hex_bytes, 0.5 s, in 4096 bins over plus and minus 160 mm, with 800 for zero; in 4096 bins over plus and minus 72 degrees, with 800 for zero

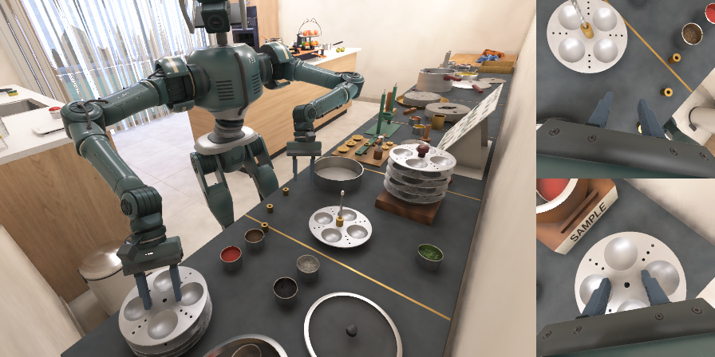R -258 495 343, 12 88 -46, -97 0 -26, 52. L 87 467 752, -6 91 -42, -99 -1 12, 42. Base. Camera 1350, -4 52 85, 100 7 0

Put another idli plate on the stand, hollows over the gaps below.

8D048C4AF8AA7FF6BE9E28008008008008008009E8800800800
